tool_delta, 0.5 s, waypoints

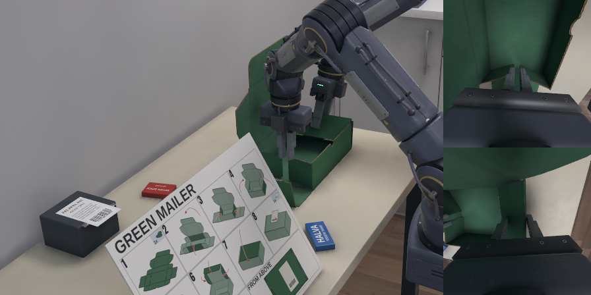R 205 765 1699, -22 97 -11, 47 20 86, 41. L 105 762 1523, -1 100 1, 86 2 -51, 11. Base. Camera 832, -3 44 90, 100 6 0

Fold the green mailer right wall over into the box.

R511504524477538496499 L497501506498499500502 B500500500
